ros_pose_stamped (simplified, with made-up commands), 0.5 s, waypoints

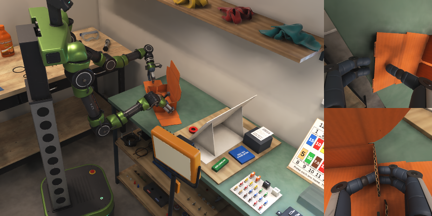R 673 -105 15, 73 -10 -68, -14 -99 0, 0, tips 0 -7 128, 12 7 130, -12 7 130. L 679 254 8, 1 -30 -95, -15 -94 30, 30, tips 0 24 130, 12 -23 130, -12 -23 130. Base. Camera -149 -1681 1315, 35 73 -59, 92 -40 5
right_pose: {position: {x: 0.6730, y: -0.1049, z: 0.0153}, orientation: {x: 0.914, y: -0.064, z: 0.400, w: 0.026}}
right_gripper: {position: 0.0000}
right_thumb: {thumb_x: 0.0000, thumb_y: -0.0071, thumb_z: 0.1278}
right_index: {index_x: 0.0115, index_y: 0.0069, index_z: 0.1298}
right_middle: {middle_x: -0.0115, middle_y: 0.0075, middle_z: 0.1298}
left_pose: {position: {x: 0.6791, y: 0.2540, z: 0.0080}, orientation: {x: 0.985, y: -0.074, z: 0.015, w: 0.154}}
left_gripper: {position: 0.0298}
left_thumb: {thumb_x: 0.0000, thumb_y: 0.0241, thumb_z: 0.1295}
left_index: {index_x: 0.0115, index_y: -0.0231, index_z: 0.1305}
left_middle: {middle_x: -0.0115, middle_y: -0.0226, middle_z: 0.1302}
base: {forward: 0.0000, left: 0.0000, turn_left: 0.000}

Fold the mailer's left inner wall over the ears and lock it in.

right_pose: {position: {x: 0.6717, y: -0.1041, z: 0.0025}, orientation: {x: 0.904, y: -0.060, z: 0.422, w: 0.026}}
right_thumb: {thumb_x: 0.0000, thumb_y: 0.0061, thumb_z: 0.1179}
right_index: {index_x: 0.0115, index_y: -0.0043, index_z: 0.1226}
right_middle: {middle_x: -0.0115, middle_y: -0.0042, middle_z: 0.1230}
left_pose: {position: {x: 0.6770, y: 0.2371, z: 0.0060}, orientation: {x: 0.986, y: -0.074, z: 0.015, w: 0.151}}
left_gripper: {position: 0.0299}
left_thumb: {thumb_x: 0.0000, thumb_y: 0.0246, thumb_z: 0.1296}
left_index: {index_x: 0.0115, index_y: -0.0231, index_z: 0.1308}
left_middle: {middle_x: -0.0115, middle_y: -0.0229, middle_z: 0.1303}
